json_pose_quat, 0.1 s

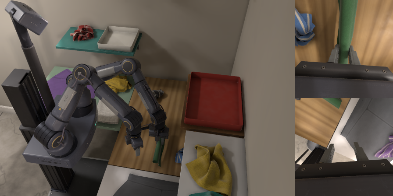R 468 -148 1011, 0 0 -100, 53 -85 0, 51. L 566 47 828, 4 0 -100, -100 6 -4, 23. Base. Camera 681 -927 2154, -13 70 -70, 99 16 -2
{"right": {"position": [0.468, -0.148, 1.011], "rotation": [0.001, 0.961, 0.275, 0.001], "gripper": 0.051}, "left": {"position": [0.566, 0.047, 0.828], "rotation": [0.017, -0.685, 0.729, -0.015], "gripper": 0.023}, "base": [0.000, 0.000, 0.000]}

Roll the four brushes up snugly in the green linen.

{"left": {"position": [0.565, 0.047, 0.836], "rotation": [0.016, -0.685, 0.728, -0.015], "gripper": 0.020}}
